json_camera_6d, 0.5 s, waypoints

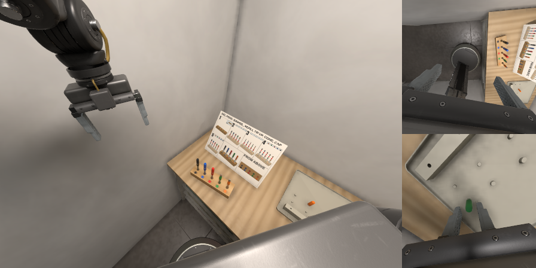R 731 451 583, 0 69 72, -32 -68 66, 32. L -208 -18 355, 4 75 67, 88 -34 33, 110. Base. Camera 786, 0 -69 -72
{"right": {"position": [0.731, 0.451, 0.583], "rotation": [-0.948, 0.230, -0.221, -0.319, -0.684, 0.656], "gripper": 0.032}, "left": {"position": [-0.208, -0.018, 0.355], "rotation": [-0.475, -0.571, 0.669, 0.879, -0.343, 0.331], "gripper": 0.110}, "base": [0.000, 0.000, 0.000]}

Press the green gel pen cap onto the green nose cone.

{"right": {"position": [0.730, 0.468, 0.600], "rotation": [-0.948, 0.230, -0.221, -0.320, -0.684, 0.656], "gripper": 0.032}, "left": {"position": [-0.209, -0.018, 0.355], "rotation": [-0.463, -0.581, 0.669, 0.885, -0.333, 0.325], "gripper": 0.110}, "base": [0.000, 0.000, 0.000]}
